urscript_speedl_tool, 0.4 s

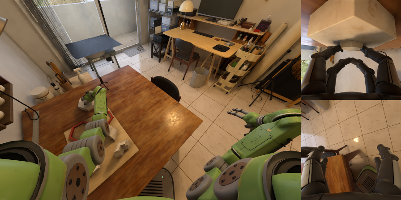R 531 543 271, 17 88 44, 45 33 -83, 126, tips 18 -74 147, 18 74 147, -18 74 147, -18 -74 147. L -561 668 555, -79 57 24, -29 0 -96, 41, tips 18 30 146, 18 -28 146, -18 -5 145, -18 4 145. Base. Camera 736, 0 78 63, 100 0 0

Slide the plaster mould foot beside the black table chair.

speedl(in_tool([0.001, 0.001, 0.001, 0.00, 0.00, 0.00]), a=5) # right
rq_move(0) # right
set_thumb([0.000, 0.000, 0.000]) # right
set_index([0.000, 0.000, 0.000]) # right
set_middle([0.000, 0.000, 0.000]) # right
set_ring([0.000, 0.000, 0.000]) # right
speedl(in_tool([0.078, -0.127, -0.118, 0.09, 0.00, 0.07]), a=5) # left
rq_move(202) # left
set_thumb([0.000, 0.000, 0.000]) # left
set_index([0.000, 0.000, 0.000]) # left
set_middle([0.000, 0.000, 0.000]) # left
set_ring([0.000, 0.000, 0.000]) # left
set_base([0.000, 0.000, 0.000])
